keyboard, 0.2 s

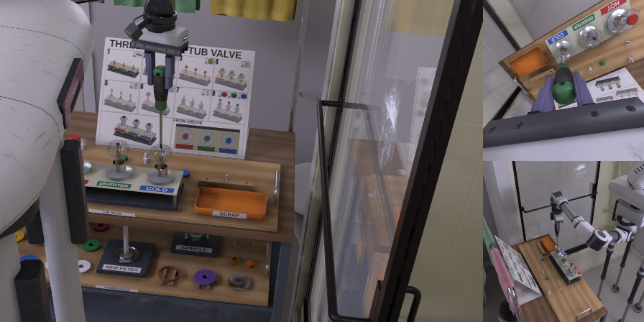R -141 538 1204, 0 100 0, -95 0 32, 31. Base. Camera 1700, 3 52 85, 100 -7 0

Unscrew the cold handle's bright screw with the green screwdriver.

> d1 s1 q24 x9
